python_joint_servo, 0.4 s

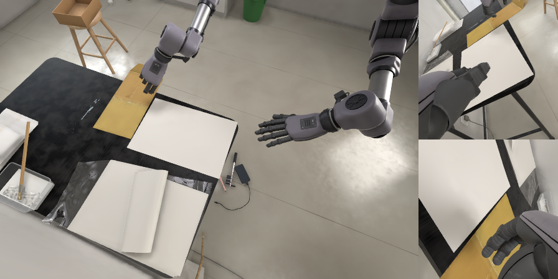R joints -28 3 99 -33 -45 2, 276 -381 71, -12 -56 -82, 98 7 -19, 54, tips 15 14 124, 24 83 125, 5 83 125, -11 40 66, -27 37 59. L joints -9 20 94 -124 76 101, 339 189 132, 0 0 -100, -27 96 0, 29, tips 55 -104 74, 30 -143 97, 5 -153 102, -20 -145 98, -44 -122 85. Torso joints 598. Base. Camera 722 59 726, -41 -16 -90, -39 92 1
right.servo_j([-0.490, 0.055, 1.733, -0.571, -0.780, 0.035])
right.gripper.move(0.054)
right.move_thumb(0.015, 0.014, 0.124)
right.move_index(0.024, 0.083, 0.125)
right.move_middle(0.005, 0.083, 0.125)
right.move_ring(-0.011, 0.040, 0.066)
right.move_little(-0.027, 0.037, 0.059)
left.servo_j([-0.161, 0.353, 1.648, -2.159, 1.322, 1.758])
left.gripper.move(0.029)
left.move_thumb(0.055, -0.104, 0.074)
left.move_index(0.030, -0.143, 0.097)
left.move_middle(0.005, -0.153, 0.102)
left.move_ring(-0.020, -0.145, 0.098)
left.move_little(-0.044, -0.122, 0.085)
torso.move(0.598)
base.move(0.000, 0.000, 0.000)

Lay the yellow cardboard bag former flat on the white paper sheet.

right.servo_j([-0.634, -0.073, 1.612, -1.116, -0.703, -0.148])
right.gripper.move(0.038)
right.move_thumb(0.015, 0.018, 0.124)
right.move_index(0.023, 0.074, 0.125)
right.move_middle(0.005, 0.075, 0.125)
right.move_ring(-0.011, 0.040, 0.065)
left.servo_j([-0.161, 0.353, 1.649, -2.159, 1.321, 1.757])
